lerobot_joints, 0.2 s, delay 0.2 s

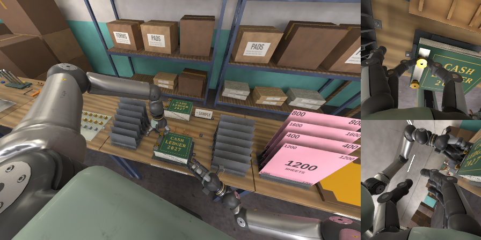R joints 45 29 -126 91 65 37 -143, 344 70 191, 14 90 41, 42 32 -85, 32, tips 0 -27 146, 23 9 146, 0 23 147, -23 23 147. L joints 95 54 -120 102 -65 -2 -114, 489 334 112, 0 0 -100, 32 -95 0, 18, tips 0 21 144, 23 -77 145, 0 -15 146, -23 -85 142. Torso joints 866. Base. Camera 127 34 751, 60 27 -75, 41 -91 0
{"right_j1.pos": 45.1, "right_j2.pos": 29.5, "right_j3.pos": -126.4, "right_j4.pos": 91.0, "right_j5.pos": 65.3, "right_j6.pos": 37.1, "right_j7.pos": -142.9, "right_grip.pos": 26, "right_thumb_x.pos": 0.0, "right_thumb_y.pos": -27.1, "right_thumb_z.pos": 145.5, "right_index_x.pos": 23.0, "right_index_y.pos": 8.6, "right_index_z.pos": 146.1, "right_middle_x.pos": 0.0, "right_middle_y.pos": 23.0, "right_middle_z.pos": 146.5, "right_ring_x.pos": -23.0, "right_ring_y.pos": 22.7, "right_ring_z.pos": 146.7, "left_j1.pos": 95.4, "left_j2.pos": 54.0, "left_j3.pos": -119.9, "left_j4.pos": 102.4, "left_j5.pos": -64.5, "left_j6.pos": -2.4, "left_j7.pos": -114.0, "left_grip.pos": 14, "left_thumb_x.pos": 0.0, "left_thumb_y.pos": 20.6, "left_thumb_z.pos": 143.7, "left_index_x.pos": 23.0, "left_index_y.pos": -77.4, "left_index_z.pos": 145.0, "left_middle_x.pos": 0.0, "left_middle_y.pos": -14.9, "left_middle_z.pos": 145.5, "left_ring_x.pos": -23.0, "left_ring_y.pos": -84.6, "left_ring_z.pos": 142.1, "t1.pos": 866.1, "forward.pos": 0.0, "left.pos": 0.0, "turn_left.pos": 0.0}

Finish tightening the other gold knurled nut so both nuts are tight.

{"right_j1.pos": 45.1, "right_j2.pos": 29.5, "right_j3.pos": -126.4, "right_j4.pos": 91.0, "right_j5.pos": 65.3, "right_j6.pos": 37.1, "right_j7.pos": -142.9, "right_grip.pos": 25, "right_thumb_x.pos": 0.0, "right_thumb_y.pos": -27.3, "right_thumb_z.pos": 145.6, "right_index_x.pos": 23.0, "right_index_y.pos": 8.5, "right_index_z.pos": 146.1, "right_middle_x.pos": 0.0, "right_middle_y.pos": 23.0, "right_middle_z.pos": 146.3, "right_ring_x.pos": -23.0, "right_ring_y.pos": 23.4, "right_ring_z.pos": 146.7, "left_j1.pos": 95.5, "left_j2.pos": 54.1, "left_j3.pos": -119.9, "left_j4.pos": 102.7, "left_j5.pos": -64.5, "left_j6.pos": -2.3, "left_j7.pos": -114.2, "left_grip.pos": 11, "left_thumb_x.pos": 0.0, "left_thumb_y.pos": 21.3, "left_thumb_z.pos": 143.7, "left_index_x.pos": 23.0, "left_index_y.pos": -77.4, "left_index_z.pos": 145.0, "left_middle_x.pos": 0.0, "left_middle_y.pos": -14.9, "left_middle_z.pos": 145.5, "left_ring_x.pos": -23.0, "left_ring_y.pos": -82.0, "left_ring_z.pos": 143.4, "t1.pos": 866.2, "forward.pos": 0.0, "left.pos": 0.0, "turn_left.pos": 0.0}
